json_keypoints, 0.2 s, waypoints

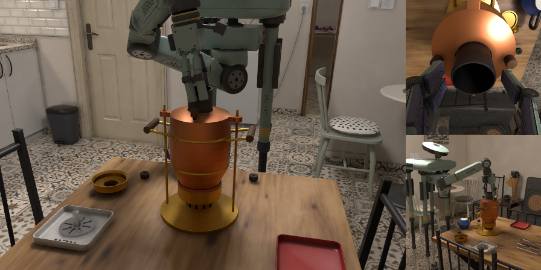R 733 24 326, 0 22 -97, -100 -2 0, 78. Base. Camera 1523 216 522, -91 -22 -35, -23 97 1
{"arm": {"points": [733.1, -2.9, 443.2, 781.9, 24.9, 326.3, 683.5, 23.3, 326.2]}, "base": [0.0, 0.0, 0.000]}

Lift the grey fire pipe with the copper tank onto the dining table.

{"arm": {"points": [733.1, -3.0, 435.2, 781.9, 24.8, 318.3, 683.5, 23.4, 318.2]}, "base": [-0.2, -0.1, 0.000]}
